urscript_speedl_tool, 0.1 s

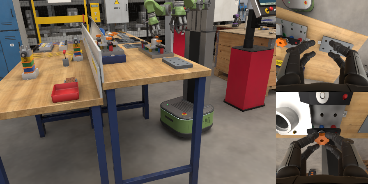R 137 224 1805, 20 98 6, -31 0 95, 14, tips 20 -15 145, 18 16 145, -18 15 145, -18 -15 145. L 254 156 1451, 0 100 0, 51 0 -86, 36, tips 19 26 146, 18 -26 146, -18 -27 147, -18 27 147. Base. Camera 1225, -1 37 93, 100 4 0

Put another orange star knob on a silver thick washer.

speedl(in_tool([0.002, 0.004, 0.000, 0.17, 0.01, 0.75]), a=5) # right
rq_move(255) # right
set_thumb([0.000, 0.000, 0.000]) # right
set_index([0.000, 0.000, 0.000]) # right
set_middle([0.000, 0.000, 0.000]) # right
set_ring([0.000, 0.000, 0.000]) # right
speedl(in_tool([0.000, 0.000, 0.000, 0.00, 0.00, 0.00]), a=5) # left
rq_move(181) # left
set_thumb([0.000, 0.000, 0.000]) # left
set_index([0.000, 0.000, 0.000]) # left
set_middle([0.000, 0.000, 0.000]) # left
set_ring([0.000, 0.000, 0.000]) # left
set_base([0.000, 0.000, 0.00])
